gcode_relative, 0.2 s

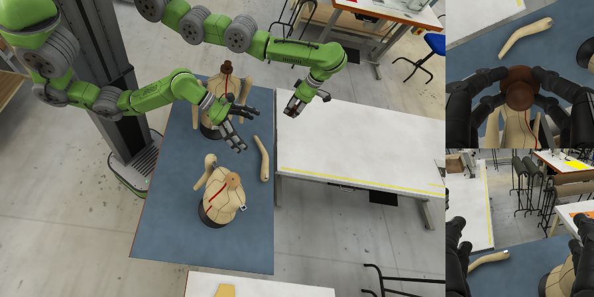R 623 55 453, 89 25 -38, 28 -96 2, 126, tips 18 -74 147, 18 74 147, -18 74 147, -18 -74 147. L 696 318 380, -4 -10 -99, 13 -99 10, 25, tips 20 20 145, 18 -21 145, -18 -22 145, -18 22 145. Base. Camera 723 -366 1049, -18 46 -87, 79 59 15

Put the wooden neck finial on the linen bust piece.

T2 G91 G1 X16.4 Y-36.9 Z22.4 A4.2 B-2.9 C-6.0 S10.8
T2 M100 (index) 1.0 0.4 -0.5
T2 M100 (middle) 1.0 0.3 -0.2
T2 M100 (ring) 1.0 0.3 0.1
